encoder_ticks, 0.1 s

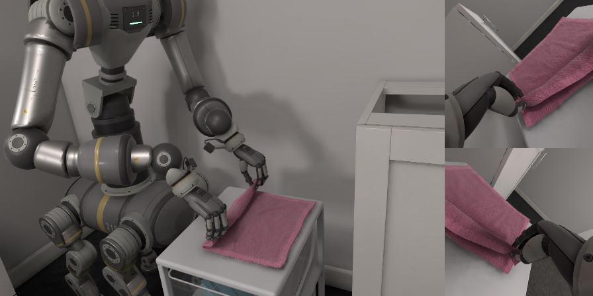R joints 28 40 -35 101 14 -53 40, 574 -229 668, 0 0 -100, 100 4 0, 3, tips 13 32 104, 18 47 106, 4 47 105, -11 41 102, -23 43 92. L joints 30 8 -44 96 -16 -72 50, 554 1 668, 0 0 -100, -100 -4 0, 1, tips 13 -34 103, 17 -48 105, 3 -47 104, -10 -43 102, -23 -45 92. Torso joints 186. Camera 1005 -783 1152, -53 76 -37, 84 53 -12
2371,2505,1655,3196,2213,1441,2497,3,13,32,104,18,47,106,4,47,105,-11,41,102,-23,43,92,2392,2138,1549,3136,1871,1230,2615,1,13,-34,103,17,-48,105,3,-47,104,-10,-43,102,-23,-45,92,186

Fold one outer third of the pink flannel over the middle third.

2396,2480,1645,3135,2213,1471,2481,1,13,33,104,18,46,105,4,46,104,-11,41,102,-23,43,92,2416,2134,1546,3078,1879,1268,2627,0,13,-41,101,17,-42,103,3,-46,103,-10,-44,102,-23,-45,92,186
